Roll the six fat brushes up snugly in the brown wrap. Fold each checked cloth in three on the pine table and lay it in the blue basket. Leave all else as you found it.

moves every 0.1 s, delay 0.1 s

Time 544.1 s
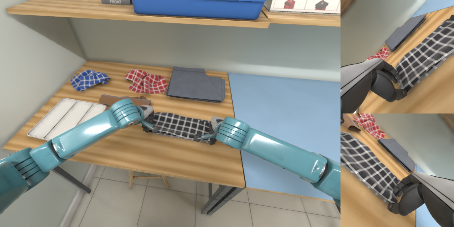C549 R547632336500600502519498598031t515524624i521569625m504570625e604584270 L482632350500600502481502402030t515476625i521430625m504431625e416593286 E509549

R500485511 L503486510
R500489517 L504488517
R501491522 L506491521500501500500
R501493524e492491512 L507493523
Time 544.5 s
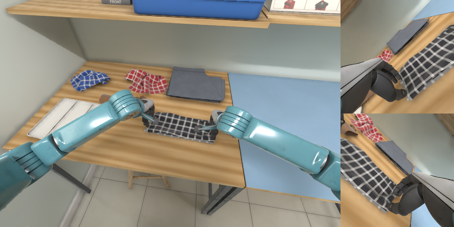C549 R547626342500600501519499598031t515524624i521569625m505570625e602582274 L484626356501600502480502402030t515476625i521430625m504431625e419591291 E509549

R501494524e492491512 L506495522
R501496521e492493510 L505496520
R501497515 L504497515
R500497510501501500500 L503497509
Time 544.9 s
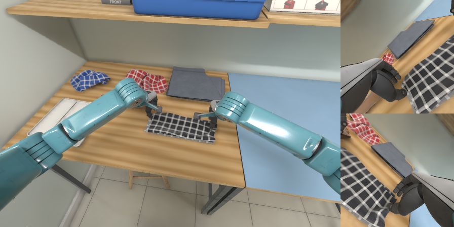C549 R548624350500600501520499598031t515524624i521569625m505570625e599579278 L486624364501600502480502402030t515476625i521430625m504431625e424589295 E509549

R500499505 L502499504
hold
hold
hold
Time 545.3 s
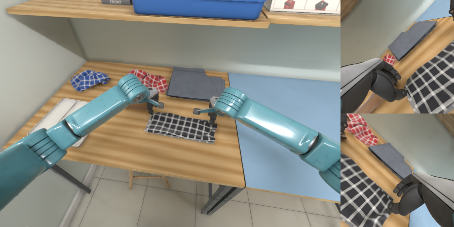C549 R548624352500600502520498598031t515524624i521569625m505570625e598579279 L487624366501600502480502402030t515476625i521430625m504431625e425588296 E509549

R500502500t500499500i500501500m500501500 L500502500t500501500i500499500m500498500
R500505501 L501505501
R500509502 L502509501m500499500
R501512503500499500500 L502512501t500501500
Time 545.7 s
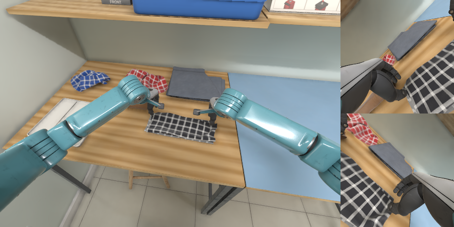C549 R548627353500600502520498598032t515523624i521570625m504571625e598579279 L487627366501600502480502402032t515476625i521429625m504429625e425589296 E509549

R501515504 L503514502
R500516504 L503516502
R500515502 L502516501
R500514501 L500514500
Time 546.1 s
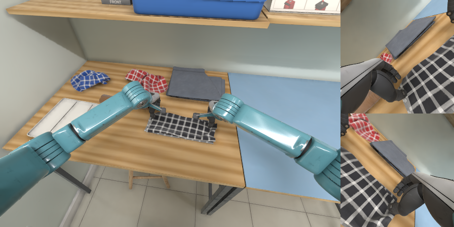C549 R548633354500600502519498598032t515523624i521570625m504571625e596582278 L488633367501600502480502402033t515477625i521429625m504429625e427591294 E509549

R500510501 L500509500501500501500
R500506500 L500506500
R500503500 L500503500500500500500
hold
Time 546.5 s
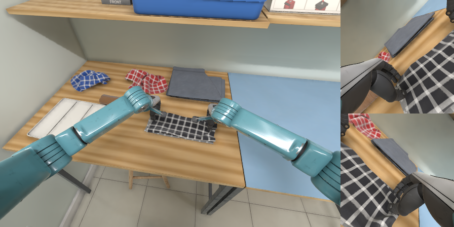C549 R548635354500600502519498598032t515523624i521570625m504571625e595583278 L488635367500600502480502402033t515477625i521429625m504429625e428592294 E509549

L500500500
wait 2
R500502500 L500502500
R500503500 L500503500
R500504500 L500504500
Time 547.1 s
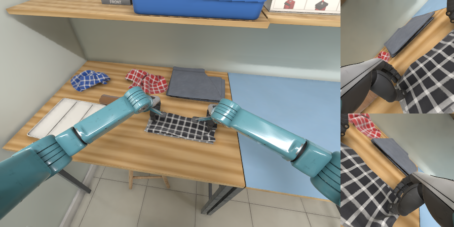C549 R548636354500600502519498598032t515523624i521570625m504571625e595583277 L488636367500600502480502402033t515477625i521429625m504429625e428592294 E509549

R500503500 L500503500
R500504499 L500504500
L500505500
R501504500 L500505500
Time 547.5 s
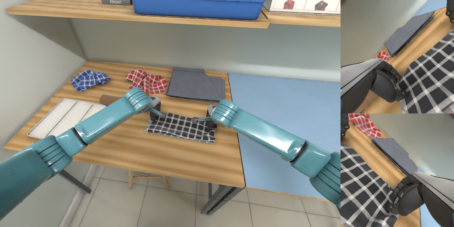C549 R548637355500600502519498598032t515524624i521570625m504571625e595584278 L488637367500600502480502402033t515477624i521429625m504429625e428592294 E509549

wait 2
Rt500501500i500499500m500498500 Lt501498500i500502500m500502500
R500504500t500506499i500497499 Lt501494499i500503500
Rt501514497i500492498m500496499 Lt502487498i500507499m500504499
Rt502519495i499489497m500495498 Lt502482496i500509498m500505498
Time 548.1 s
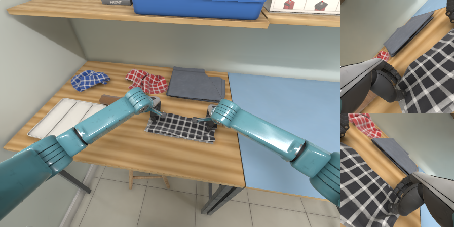C549 R548637355500600502519498598025t515528623i521567624m505569625e595584278 L488637367500600502480502402026t515473624i521433625m504432625e428592294 E509549

Rt502518495i499490498m500494498 Lt502483495i500510497m500506498
Rt501513496i499492498m500494498 Lt501489497m500505499
R500502500t500506499i500495499m500496500 Lt500498500i500503500m500503500
R500503499t499499501i500499500m500498500 Lt499503502i500499501m500500501
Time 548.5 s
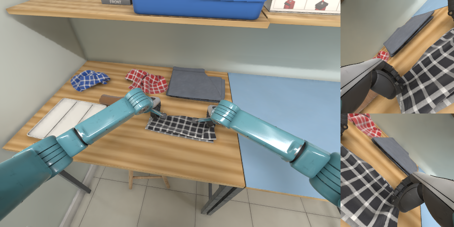C549 R548637355500600502519498598002t517543619i520559623m505563623e595584277 L488637367500600502480502402007t517460621i521440623m504437624e428593293 E509549

Rt499495502i500500501m500500501 L499504499t499504502m500500501
Rt499494502i500501501 Lt499504502
R501504500t499493503i501502502 Lt499505502i500498501
Rt499493502i501503501m500501501 L499505500t499506502
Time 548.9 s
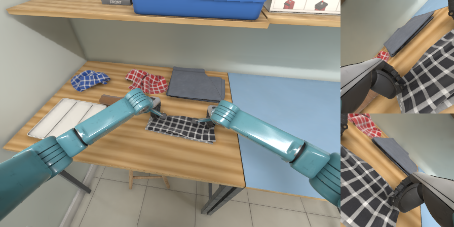C549 R548637355500600502519498598006t517539621i521559624m505562624e595584278 L488637367501600503480503402009t516462622i521438624m504438624e428593294 E509549

Rt499493502
Rt498493502i500504501 Lt499507502i500499501m500499501
R500504499t498491503i500504502m500501502 L499505499
Rt499495502i500502501m500502501 Lt499508502
Rt499500501i500499500m500500501 Lt499508502
R501504500t500501500i500498499 Lt499509502i500499500
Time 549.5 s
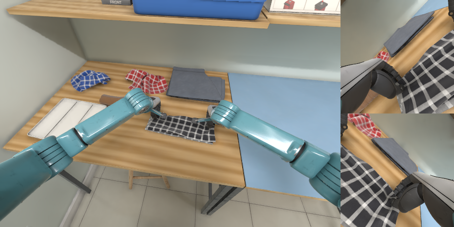C549 R548637355500600502519498598008t516538622i521559624m505562624e595584278 L488637367501600503480503402012t516464623i521437625m504438625e428593294 E509549

Rt500502500i500497499m500499500 L499505499t499506502i500501500m500501501
Rt500507498i500494498m500497499 Lt500501500i500502499m500501500
Ri500495499 Lt500495499i500506498m500502499
Lt501490497i500508497m500503498
R500503500t500506498i500496499m500497500 Lt501489497i499508498m500504499
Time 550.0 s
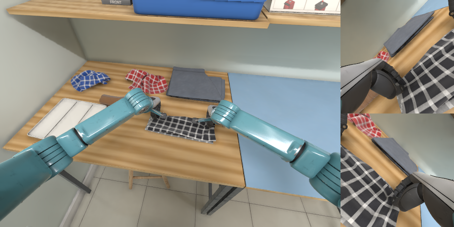C549 R548637355500600502519498598002t516541622i521556624m504561624e595584278 L488637367500600503480503402006t516462622i521441624m504439624e428593294 E509549

Rt501511496i499493497m500495499 Lt501485494i499510497m500505498
Rt501513495i499491497 Lt501485494i499510496
Rt501514494m500495498 Lt501485494i500511496m500505498
R501504499i500490496
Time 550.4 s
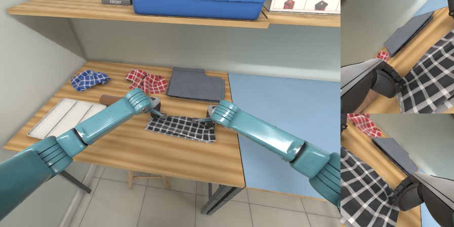C549 R548637355500600502519498598000t516542622i521556624m504558624e595584278 L488637367501600503480503402002t516459622i521443624m504442623e428593294 E509549

Rt501514494i500489496
Rt501514494m500496499 L499505500t501485494i499511496
hold
R500504500t501515494 Lt501484494
Li499512496m501505499
Ri499488496
Rm500496499
Rt501515494 L499505500t502483493i499513495m500505498
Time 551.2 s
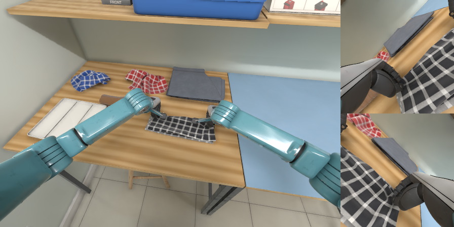C549 R548637355500600502519498598000t516542622i520556624m504555623e595584277 L488637367501600503480503402001t516459622i521443624m504443624e428593294 E509549

Rt501516493
Ri498488495 Lm500505498
Rm500496498
Ri499487495
hold
L499504500
R500502500t501517493 L499502500m500505498
R500498499 L498498500
R500492499 L498492499500499500500
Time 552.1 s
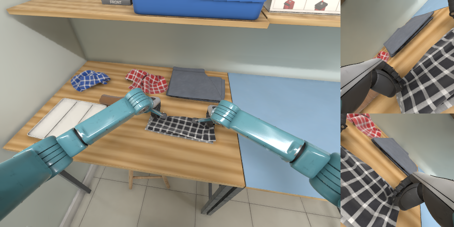C549 R548637355500600502519498598000t517543622i522556625m504555623e595584277 L488637367500600502480502402001t516459622i521443624m504443624e428592294 E509549

R500485498 L499486497
R500480497502499499500m501496499 L499481495502499500500t502482493
R500479496503499499500 L499478494502498500500
R499478496503499500500t501517493 L499478494502498500500i499513495m501505498
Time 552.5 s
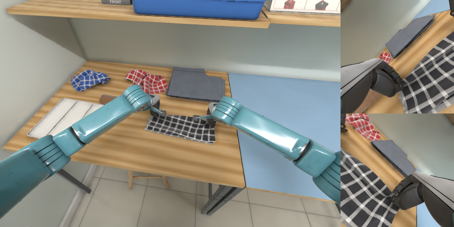C549 R548630353501600504519496598000t517543622i522556625m504555624e598582277 L488630365500600504481504402000t516459623i521443624m504444624e426592293 E509549

R499478496503499500500i498486494 L499478494503499499500
R500478496503500499500m500495498 L499478494504500499500m500506498
R499478497503500499500 L499479494503499500500t502482492i500514495
R500478497503499499500e506491502 L499478495503499500500
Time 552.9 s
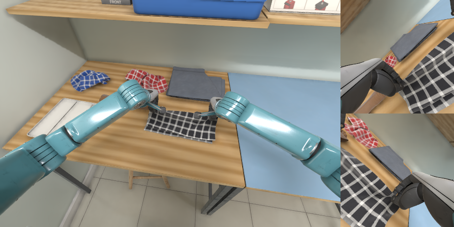C549 R547619352502600509518491598000t516543623i521556625m505555624e600580277 L487620362501600509483509402000t516459623i520443625m504444624e424591293 E509549

R501478498504499499500e507490502 L499478496504499499500t502481492
R500478498504499499500 L499478497504499499500
R499479498504499499500 L500478497504499499500i499514494m501506498
R500480500504499500500 L500480498504499500500
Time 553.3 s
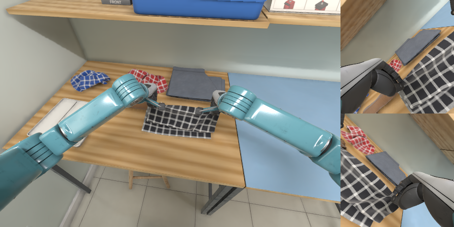C549 R548611351503599514516486598000t516543623i521556625m505555624e602576278 L487611361502599514484514402000t516459623i521444625m504444624e422589294 E509549

R501482500503499500500 L500482498503499500500
R501487500502500499500 L500487499502500500500i500515494m500506497e497495504
R500492500 L499492499502500500500
R499496500501500500500 L499496500
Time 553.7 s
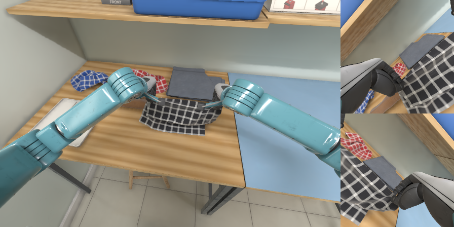C549 R548604351503598518515481597000t516543623i521556625m505555624e603575279 L487604360502598519485519403000t516459623i520444625m504445624e421587295 E509549

Lt502480491
hold
hold
hold
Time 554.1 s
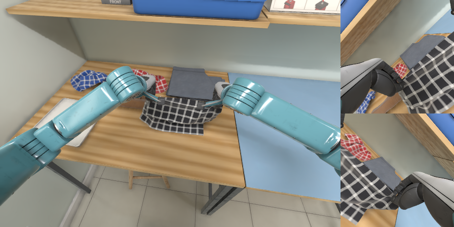C549 R548603351503598519515481597000t516543623i521556625m505555624e603574278 L487604360502598519485520403000t516459623i520444625m504445624e421587295 E509549

hold
hold
hold
R500502499 L500502499
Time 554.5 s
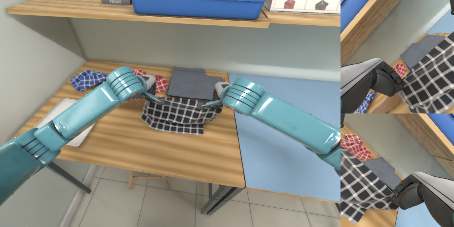C549 R548604351503598519515481597000t516543623i521556625m505555624e603575278 L487604360502598519485519403000t516459623i520444625m504445624e421587295 E509549

R499504498499500500500 L499504497499500499500
R498507497 L497506495
R497509497498500500500 L496508494498500500500
R496511496 L496511493
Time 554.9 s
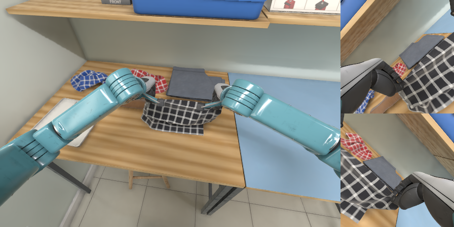C549 R547606350503598518515482597000t516543623i521556625m505555624e603576278 L486605359503598518485519403000t516459623i520444625m504445624e420588294 E509549

R496513497498500501500 L496512494498500500500
R495514497497500501500 L495513495497500500500
R495514498 L495513496497500501500
R495514499498500500500 L495513497498500501500
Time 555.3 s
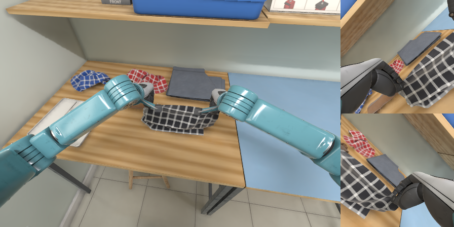C549 R545612349502599514515486598000t516543623i521556625m505555624e601578277 L484611356502599514485514402000t516459623i520444625m504445624e418590291 E509549

R496514501497500500500e496501501 L495513498498501500500
R497513503497500501500 L496514500497501500500
R497512504498500501500 L496513503497500500500
R496513504498499500500 L497513505498500500500
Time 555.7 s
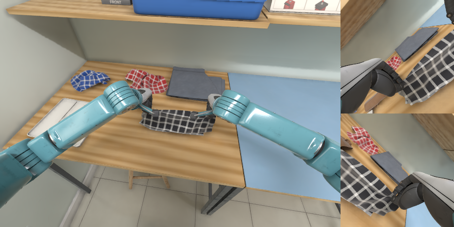C549 R544617349502599511516489598000t516543623i521556625m505555624e599579278 L483617356502599511484511402000t516459623i520444625m504445624e417591290 E509549

R496512506498500500500 L496512506498500500500
R497511507498500501500 L496512508498500501500
R498511508498500501500 L497512509498500501500
R498510509 L498511509498500500500
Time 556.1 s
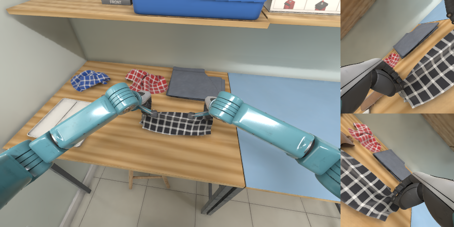C549 R542622352501600508515492599000t516543623i521556625m505555624e596581279 L481622359501600508484508402000t516459623i520444625m504445624e418591290 E509549

R498508509499500500500 L498509508
R499506507 L499506507
R499503504 L499504505499500500500
R500502502
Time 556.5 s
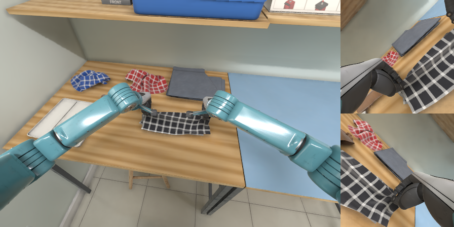C549 R541625355501600506515494599000t516543623i521556625m505555624e593581280 L480626362502600506485506401000t516459623i520444625m504445624e419591290 E509549

hold
hold
hold
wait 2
R500501501499500500500 L500501501
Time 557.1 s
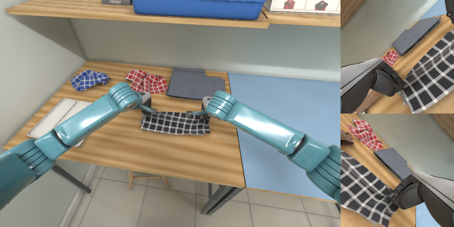C549 R541626355501600506515494599000t516543623i521556625m505555624e593581280 L480626362502600505484505401000t516459623i520444625m504445624e419591291 E509549

R499502503 L500502503
R498503505 L499503505500499501500
R498504507499499500500 L498505506
R498506508 L498507507
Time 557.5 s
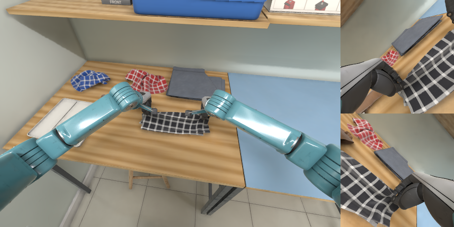C549 R541627357501600505515495599000t516543623i521556625m505555624e591581281 L480627364501600505485505401000t516459623i520444625m504445624e420591291 E509549

R498507509 L498507508500499500500
R498507509499499500500 L498507509499499500500
R498507509 L498507509499499500500
R498508510499499500500 L498508508
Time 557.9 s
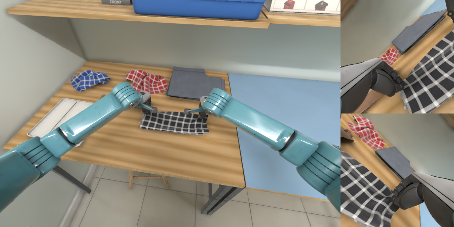C549 R540631361501600503514497599000t516543623i521556625m505555624e588581283 L479631368501600504487504401000t516459623i520444625m504445624e422591292 E509549

R498508509 L498508508500499501500
R499507508 L498507507499499501500
R499506507499499500500 L499506506
R499505505 L500505504
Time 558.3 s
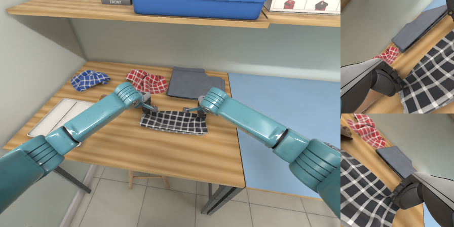C549 R539633365501600502512498599000t516543623i521556625m505555624e584580284 L478633371500600503488503401000t516459623i520444625m504445624e423591293 E509549

R499504503 L500504503
hold
L500501500499500500500
L500500500
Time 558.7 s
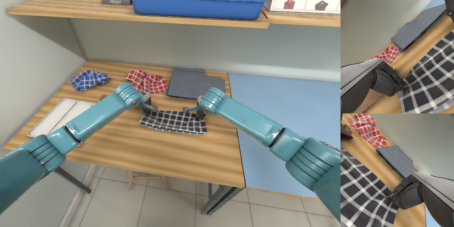C549 R539634365501600502512498599000t516543623i521556625m505555624e583581284 L478634371500600503487502401000t516459623i520444625m504445624e424591293 E509549

hold
hold
Rt500509496i499492497m500500499
Rt499493500i499504499m500508500
Rt499483502i500512500m500514501
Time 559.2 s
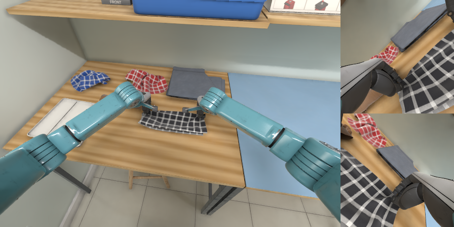C549 R539634365501600502512498599003t516541622i521558624m505559624e583581284 L478634371500600502488502401000t516459623i520444625m504445624e424591293 E509549

Rt499480502i500513500m500513501
Rt500486502i500510501
Ri500503501m500502501
Rt500499500
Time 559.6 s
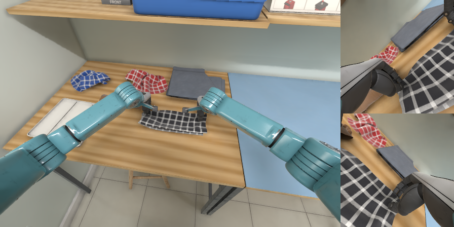C549 R539634365501600502512498599031t515524625i521570626m505569626e583581284 L478634371500600502487502401000t516459623i520444625m504445624e424591293 E509549

hold
hold
R500496501t500496500i500504500m500505500
R500492501t500490500i500510500m500510500
R500487501500500501500e505493504
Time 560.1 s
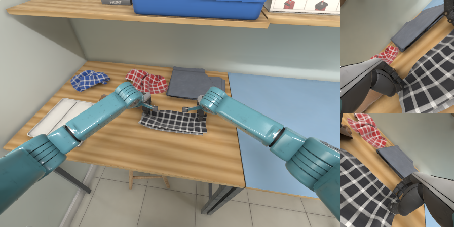C549 R539632365501600502512498599042t515518624i521576626m504576626e584580285 L478634371500600502487502401000t516459623i520444625m504445624e424591293 E509549

R501483501
R501485501
R500489501
R500495501
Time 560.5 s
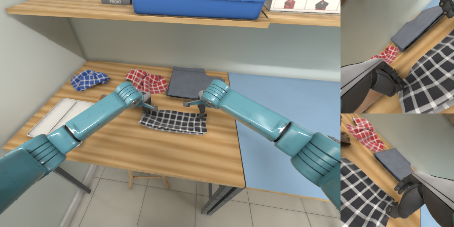C549 R539626366500600502512498599049t515515624i521579626m504579626e585577286 L478634371500600502487502401000t516459623i520444625m504445624e424591293 E509549

R500498501
R500500500
hold
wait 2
R499503501499501500500t500501500i500499500
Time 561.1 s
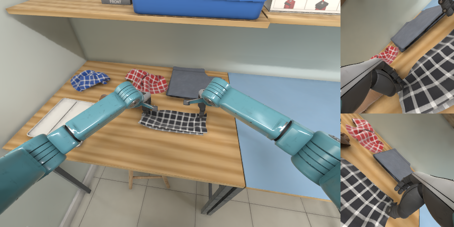C549 R539626366500600502512498599050t515514624i521579626m504579626e585577286 L478634371500600502488502401000t516459623i520444625m504445624e424591293 E509549

R499506502
R498510504498501500500
R497514504497501500500
R498516504
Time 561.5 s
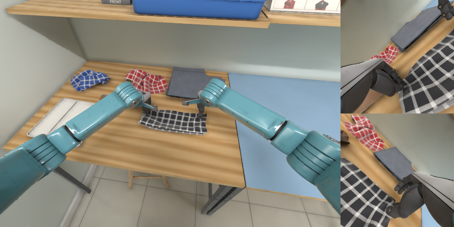C549 R538630367500600498514502599048t515515624i521578626m504579626e582577287 L478634371500600502488502401000t516459623i520444625m504445624e424591293 E509549

R499516502499500501500
R500512501
R499508500
hold
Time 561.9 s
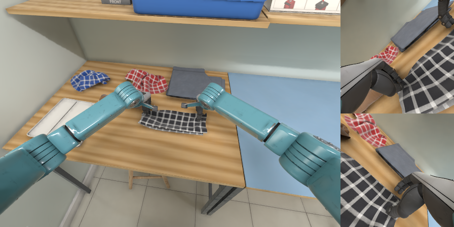C549 R538635368499600497514503599048t515515624i521578626m504579626e579579286 L478634371500600502487502401000t516459623i520444625m504445624e424591293 E509549

R500502500
hold
R500500500
hold
R500501500
R500503500
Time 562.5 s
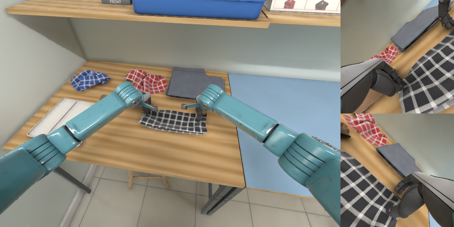C549 R538636368499600498514503599048t515515624i521578626m504579626e579579286 L478634371500600502487502401000t516459623i520444625m504445624e424591293 E509549

R500504500
R500503500
R500504500
hold
R500504499
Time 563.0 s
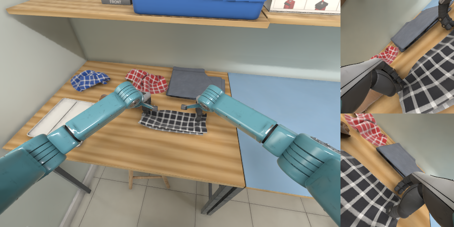C549 R538637368499600498514502599048t515515624i521578625m504578625e579579286 L478634371500600502488502401000t516459623i520444625m504445624e424591294 E509549

hold
Ri500501499m499500499
Rt501500500
Rm499500500
hold
Rt501501501i500498501m501498501
R500504499t501505500i500498500m501499500
R500504498t501511499i500494500m501497500
R500504497t502518497i500490499m500495499
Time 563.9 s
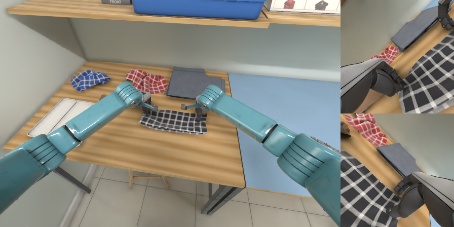C549 R537637368499600497514503599044t514518624i521576625m504577625e579579286 L478634371500600502487502401000t516459623i520444625m504445624e424591294 E509549

R501504498500501499500t502518497i500490499m500494499
R501504498t502516496i500490498m500493498
Rt501508499i500494499m500495500
R500503498500500500500m500496500
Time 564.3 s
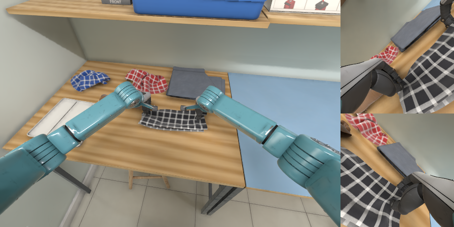C549 R538637367500600497514503599016t516536621i521565623m504569624e579580286 L478634371500600502487502401000t516459623i520444625m504445624e424591293 E509549

R500503498i500497500m500497500
R501503498t500500501i500498500m500497500
R501503498
R500504497t500498501i500499500
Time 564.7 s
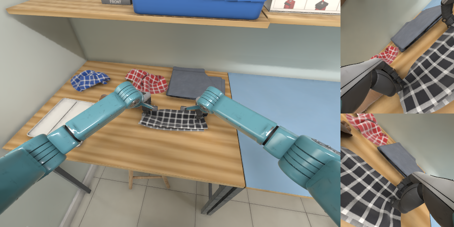C549 R537637366499600498514502599012t516538621i521564624m504566624e580580286 L478634371500600502488502401000t516459623i520444625m504445624e424591293 E509549

R500504497t500499501i500498500m500498500
R501504497t500502500i500496500m500497500
R501504497t500504499i500494499m500496500
R501505497t501509497i499491498m500494499
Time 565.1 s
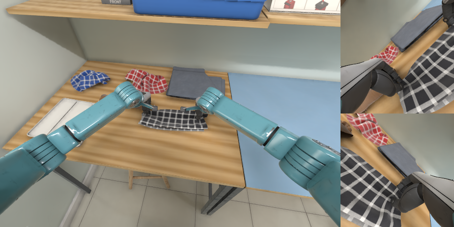C549 R537637366499600498514502599009t516539621i521561624m504564624e580581285 L478634371500600502488502401000t516459623i520444625m504445624e424591293 E509549

R501505497t501510497i499491498
R501504497t501510497i500492498m500495499
R501504496i500491497m500495499
R501505496t501509497
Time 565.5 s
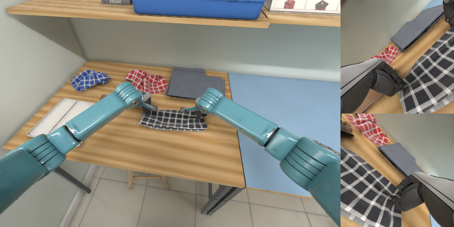C549 R537637365499600498514502599002t516543621i521559624m504561624e581581285 L478634371500600502488502401000t516459623i520444625m504445624e424591293 E509549

R501505496i499490497m500495498
Rt501510496m500495498
R501505496m500494498
R501505496i500489496
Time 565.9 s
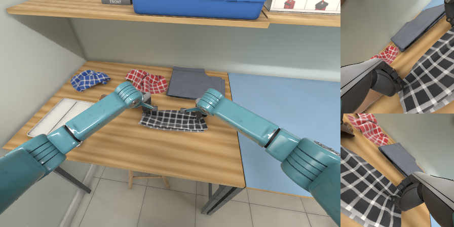C549 R537637364499600498514502599002t516543621i520559624m504560624e581581285 L478634371500600502487502401000t516459623i520444625m504445624e424591293 E509549

R501505496
R500505496
hold
hold
